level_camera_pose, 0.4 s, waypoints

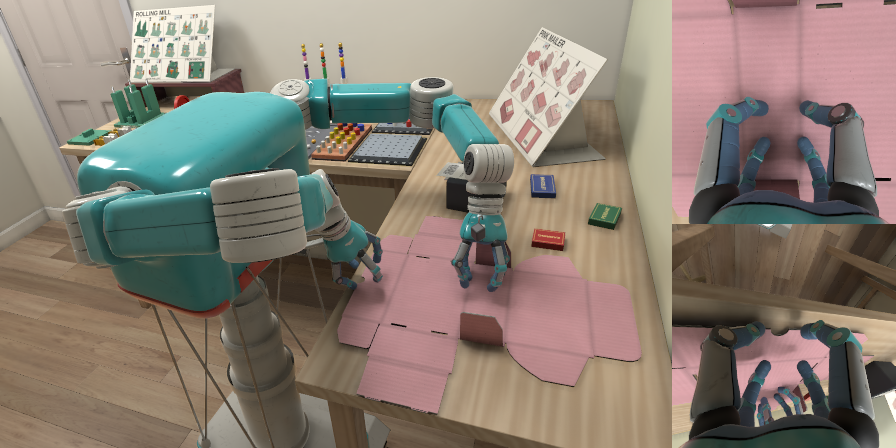R -10 575 753, 33 92 20, 72 -38 57, 54, tips 0 -36 124, 33 0 123, 0 31 123, -31 0 123. L 200 585 706, -12 93 -36, -90 -25 -35, 51, tips 0 32 123, 31 0 123, 0 -33 123, -32 0 123. Base. Camera 609, -6 52 85, 99 11 0
R498644438533592520572462557054t500500500i500500500m500500500r500500500 L550646426488593464410475465051t500500500i500500500m500500500r500500500 B500500500

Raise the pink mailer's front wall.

R503637436534592520572461558048t500507499 L549651427486592464411473464060m500492503r494500503
